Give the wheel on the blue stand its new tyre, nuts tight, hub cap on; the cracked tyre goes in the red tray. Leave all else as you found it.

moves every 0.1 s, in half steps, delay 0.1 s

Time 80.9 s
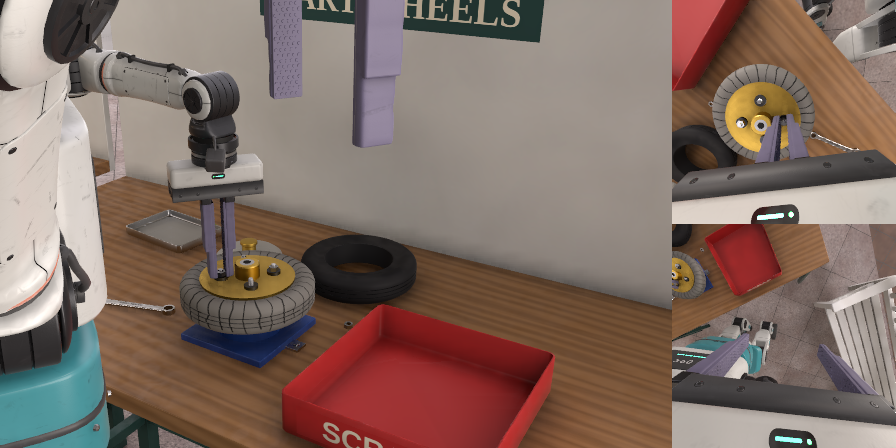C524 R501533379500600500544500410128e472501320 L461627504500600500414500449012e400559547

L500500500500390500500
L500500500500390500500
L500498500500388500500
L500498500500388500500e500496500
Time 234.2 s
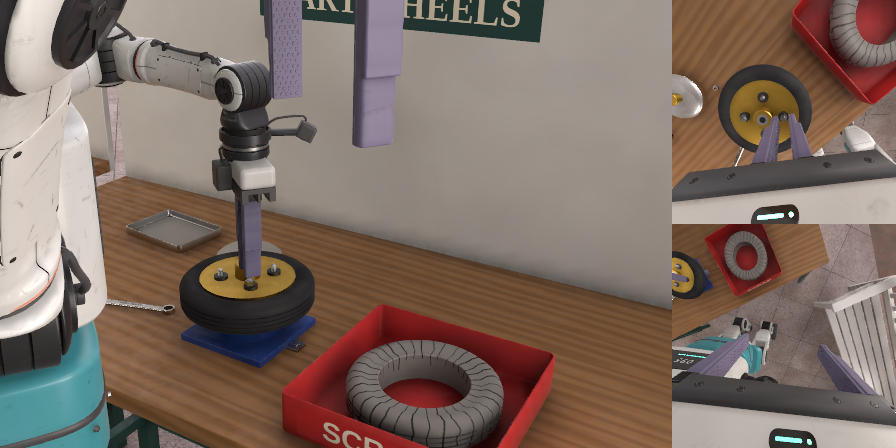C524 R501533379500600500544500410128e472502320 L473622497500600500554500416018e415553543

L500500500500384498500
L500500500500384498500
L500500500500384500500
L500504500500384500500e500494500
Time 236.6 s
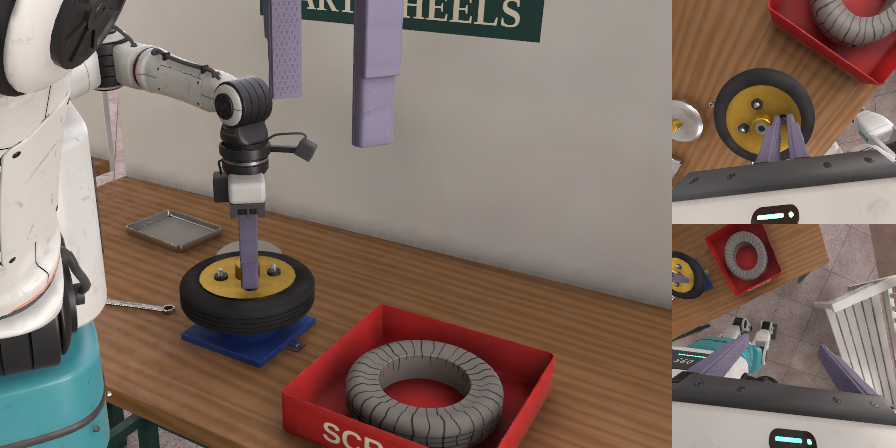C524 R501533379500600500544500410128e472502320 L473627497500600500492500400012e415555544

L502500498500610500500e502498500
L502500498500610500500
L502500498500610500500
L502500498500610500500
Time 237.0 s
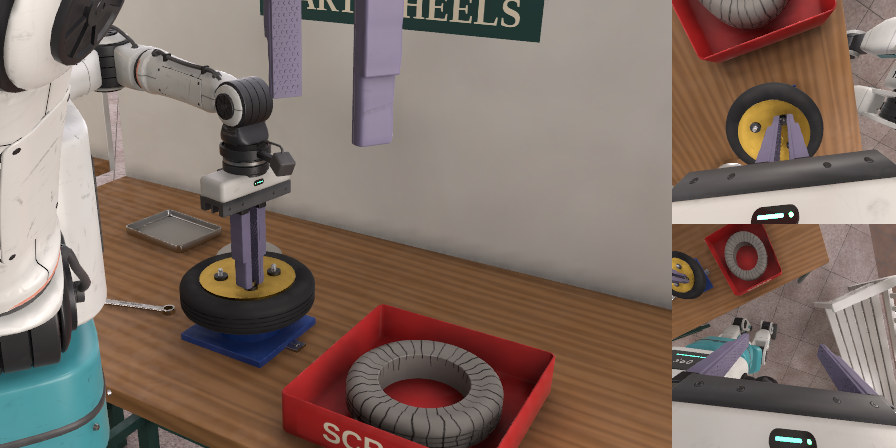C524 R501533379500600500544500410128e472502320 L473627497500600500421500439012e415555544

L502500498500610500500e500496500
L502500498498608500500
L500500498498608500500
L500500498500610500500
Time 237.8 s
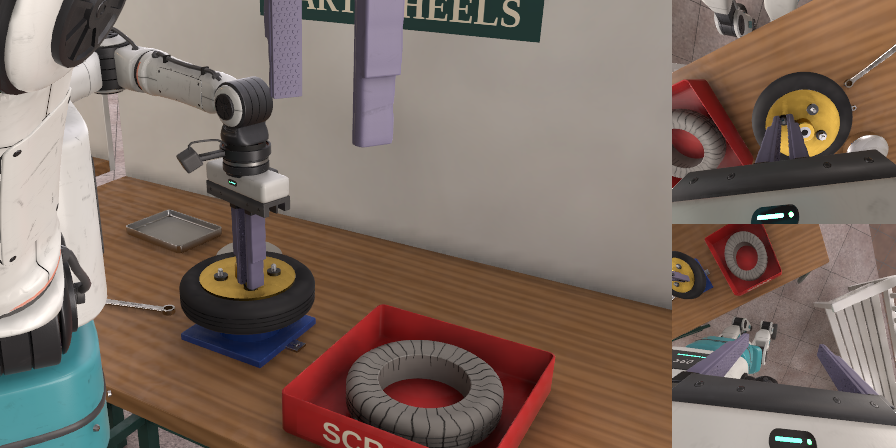C524 R501533379500600500544500410128e472502320 L473627497500600500442500581012e415556544

L500500498500540500500
hold
hold
L500500498500502500510
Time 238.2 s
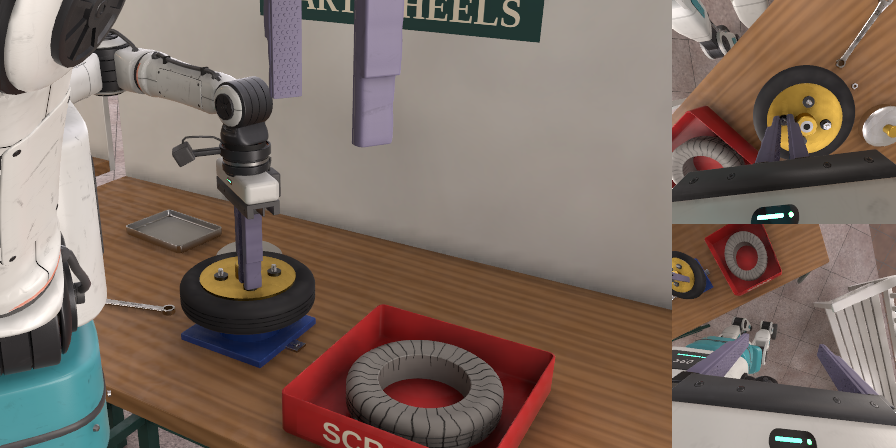C524 R501533379500600500544500410128e472502320 L473627497500600500456500590012e415557544

L500500498500502500506
hold
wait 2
L500500502
L500496502
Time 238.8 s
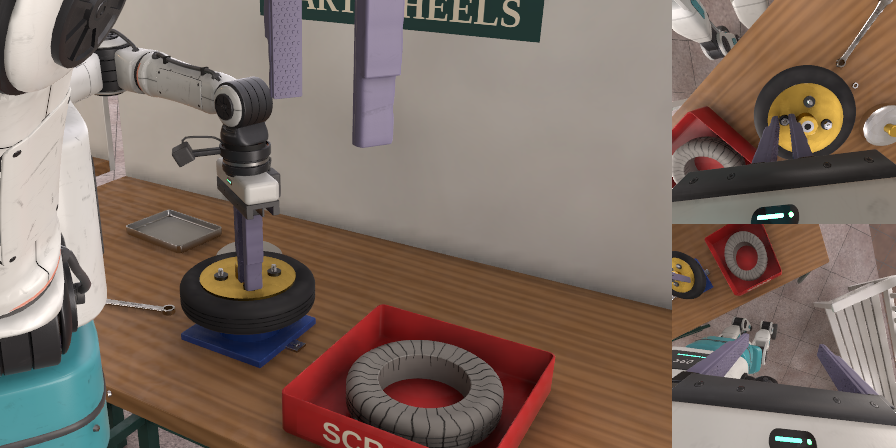C524 R501533379500600500544500410128e472502320 L473627496500600500457500590018e415557544

L500478500
L498458504500492500510
L488452519500454500500
L474460539500412500500e453480511
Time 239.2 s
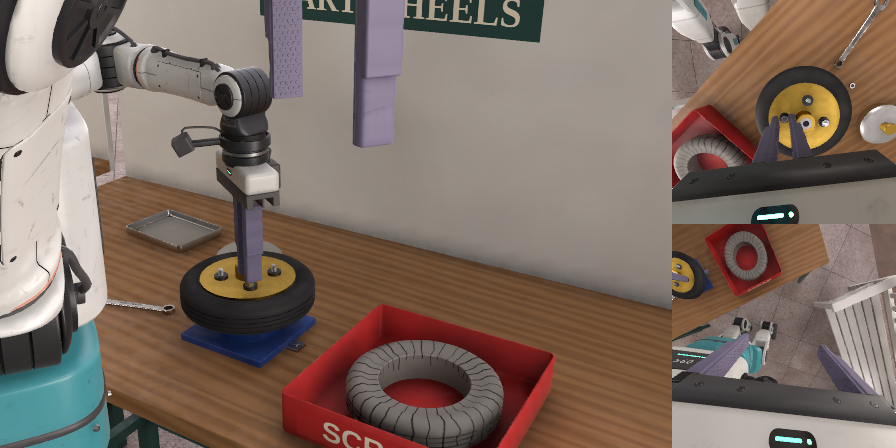C524 R501533379500600500544500410128e472502320 L473621497500600500451500587018e413554544

L462476557500392500500e431490516
L455492567500386500500e421504515
L454506572500384500500e417510511
L454516572500384502500e420512507
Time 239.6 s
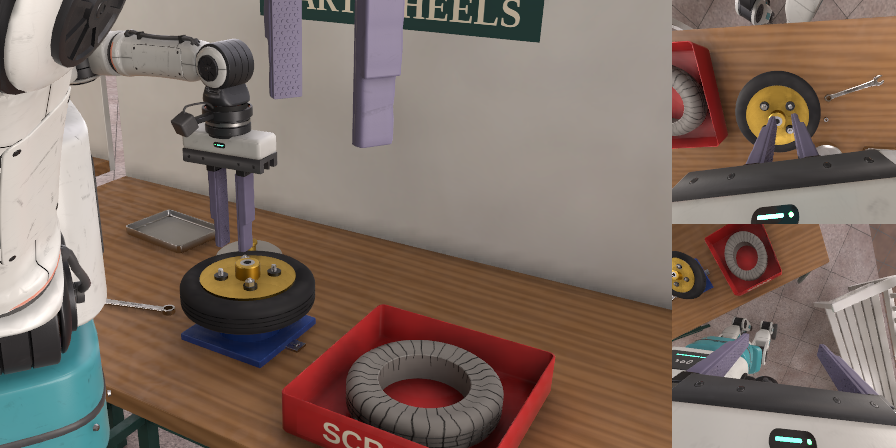C524 R501533379500600500544500410128e472502320 L464617510501600500403501522028e396554547

L453524570500384502500
L455532567500386502500
L459542563500386500500
L462550557502384500500
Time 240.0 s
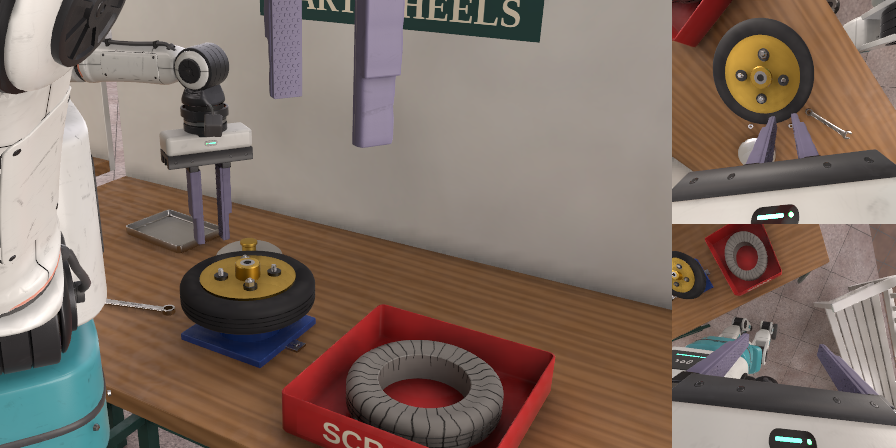C524 R501533379500600500544500410128e472502320 L454623525500600499421500438028e379558546

L469560548502384502500
L476568539500386500500
L485568524500390500500
L491560511500402500500
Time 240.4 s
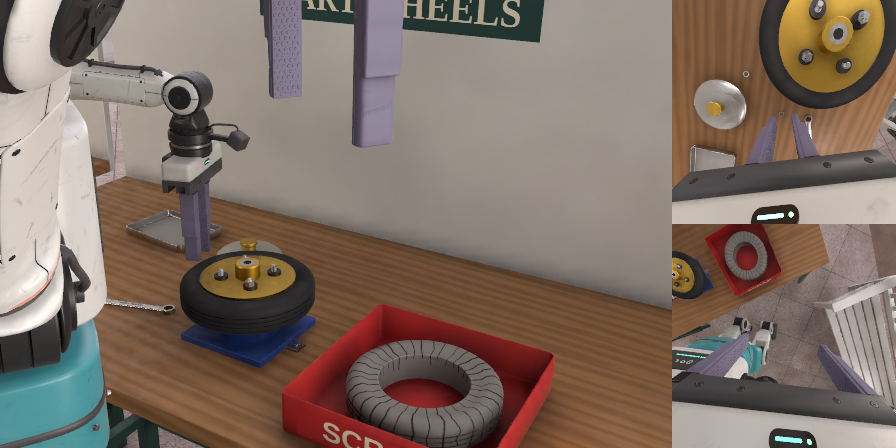C524 R501533379500600500544500410128e472502320 L447637535500600500498500400028e373562545

L496546504500442500500
L498534502
L500524500500498500500
L502514500
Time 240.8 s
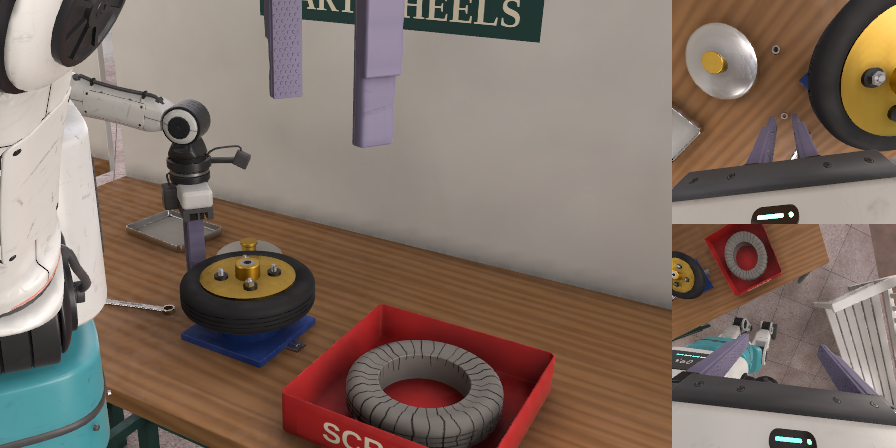C524 R501533379500600500544500410128e472502320 L446646536500600500533500406028e373563545

L502506500
hold
L500500498
hold
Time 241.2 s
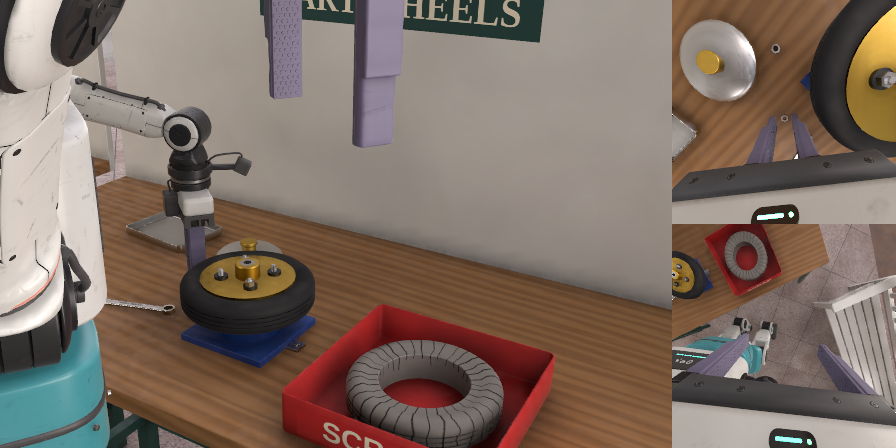C524 R501533379500600500544500410128e472502320 L446648536500600500533500406028e374563545

L500502500
Re500500502 L500514500e504494502
L500524498
L500522498
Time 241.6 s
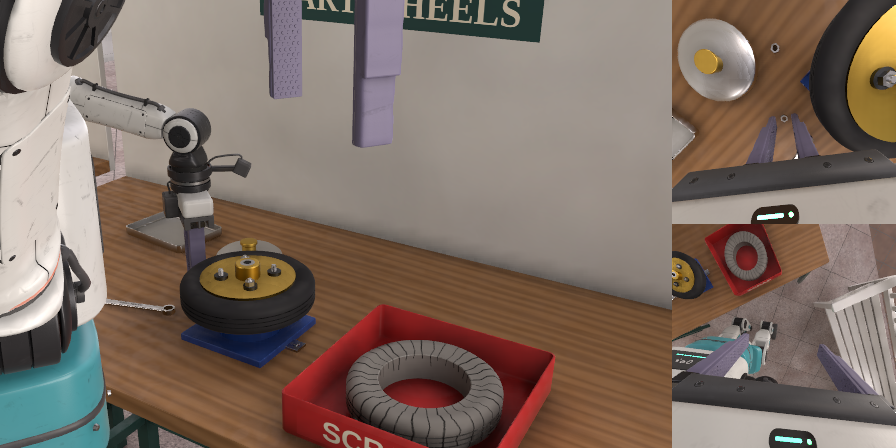C524 R501533379500600500544500410128e472502320 L446650536500600500533500406028e374563545

L498516498500502500472
L500508500
hold
hold
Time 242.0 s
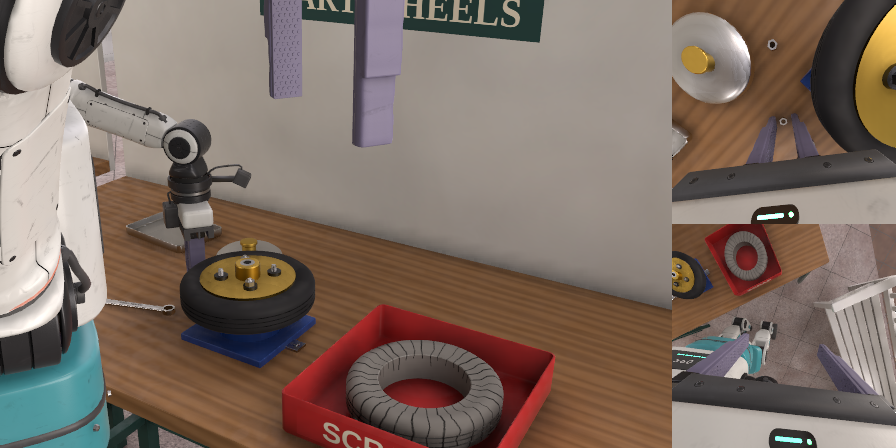C524 R501533379500600500544500410128e472502320 L446653535500600500532500405016e375563545

hold
hold
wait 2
L500484500
L500464500500494500500
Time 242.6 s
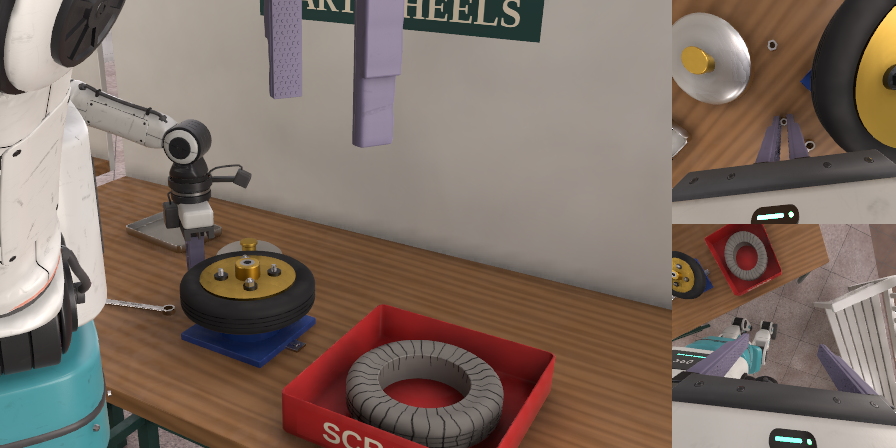C524 R501533379500600500544500410128e472502320 L446651535500600500532500405012e374563545

L502438498500464500500
L505418489500430500500
L511406477500410502500
L518404462500400502500
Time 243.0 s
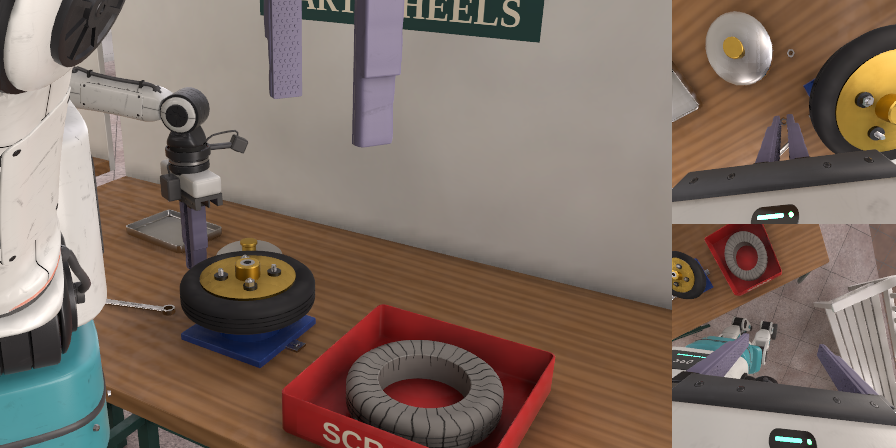C524 R501533379500600500544500410128e472502320 L448634533500600500571500430012e373561545

L526416445500398500500
L532432428498400500500e553474508
L537456417498402500500e573470506
L541476413498404500500e579474503
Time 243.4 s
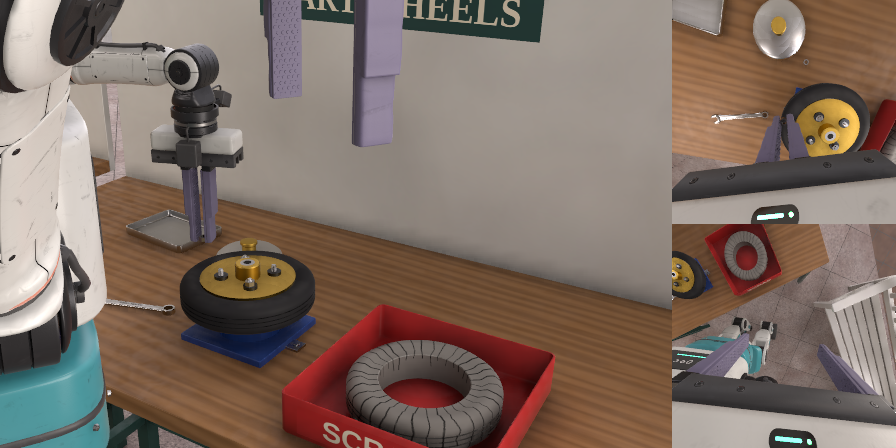C524 R501533379500600500544500410128e472502320 L455619518500600501600500499012e385556547

L535498420498414500500e572482500
L529516436498426498500
L520518460498452498500
hold
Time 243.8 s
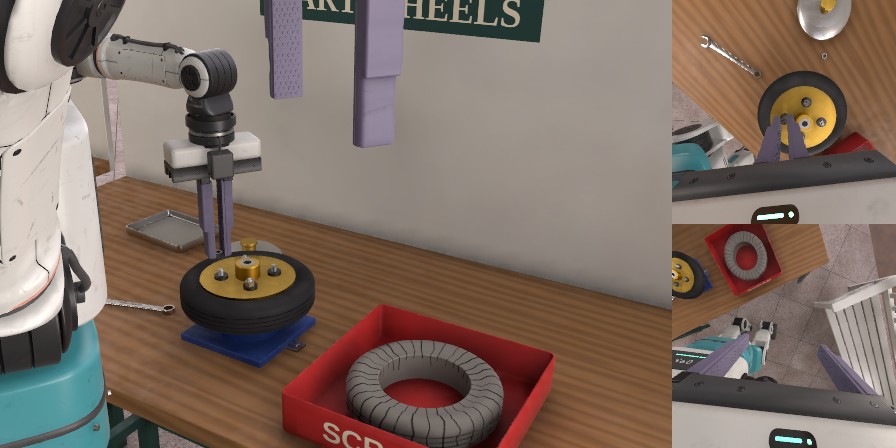C524 R501533379500600500544500410128e472502320 L461621504500600500587500550012e399553546

L500502498500496500500
hold
hold
L500510502
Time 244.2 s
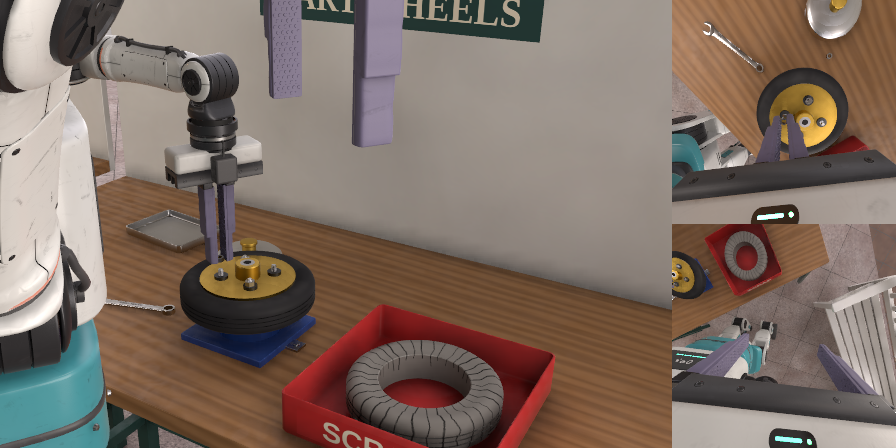C524 R501533379500600500544500410128e472502320 L461621504500600500586500552012e399553546

L500520504
L500524504
L500522500
L500514500
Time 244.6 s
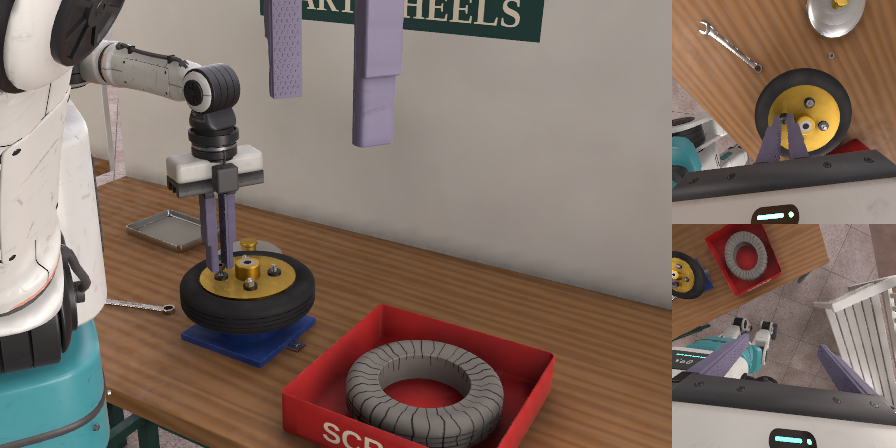C524 R501533379500600500544500410128e472502320 L461626505500600500586500551012e399555547

hold
L500504500
hold
L500504500500508500500
L500504500500546500500
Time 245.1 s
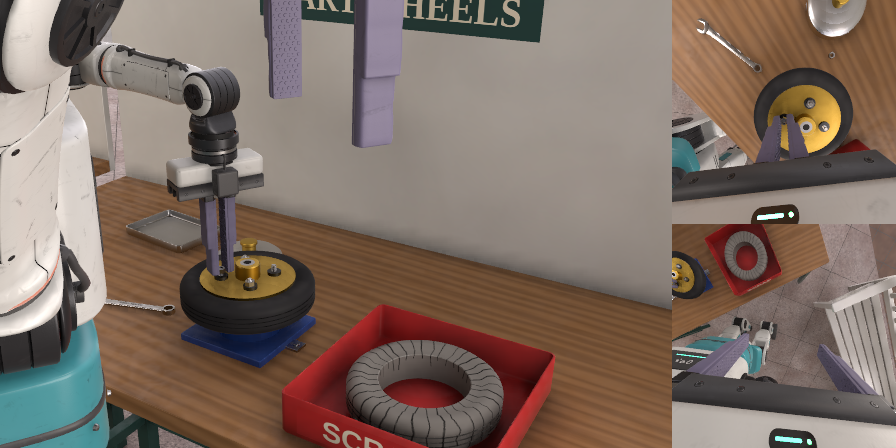C524 R501533379500600500544500410128e472502320 L461626505500600500586500551012e399555547

L500504500500586500500
L500504500500604500500e498498500
L500504500500608500500
L500504500500610500500
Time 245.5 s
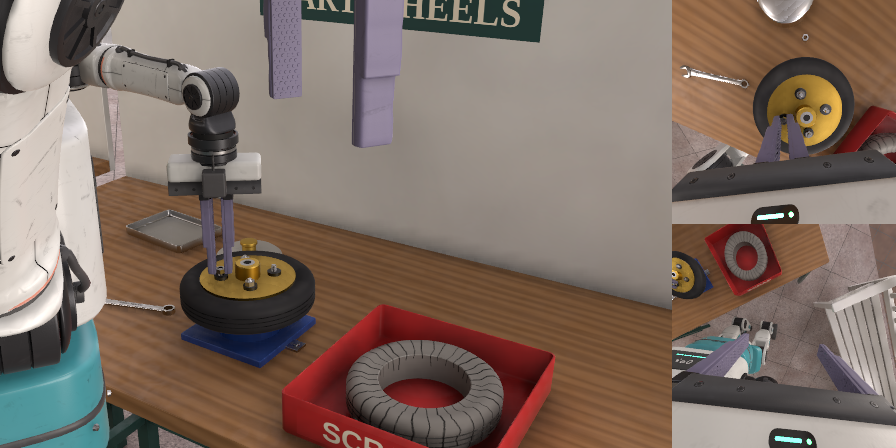C524 R501533379500600500544500410128e472502320 L461626505500600500599500490012e399555547

L500504500500610500500
L502504500500610500500e500498500
L502504500500610500500
L502504500500608500500
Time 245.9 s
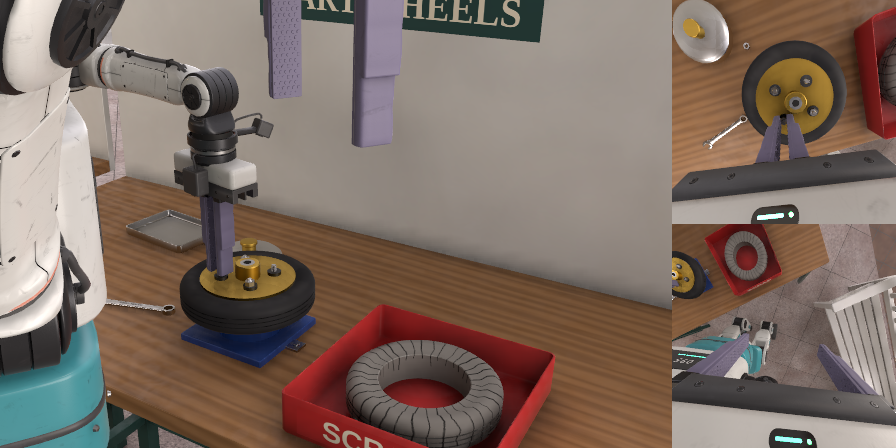C524 R501533379500600500544500410128e472502320 L461626505500600500559500419012e399556547

L502504500500608500500
L502504500500610500500
L502504500500610500500e500496500
L502504500500610500500
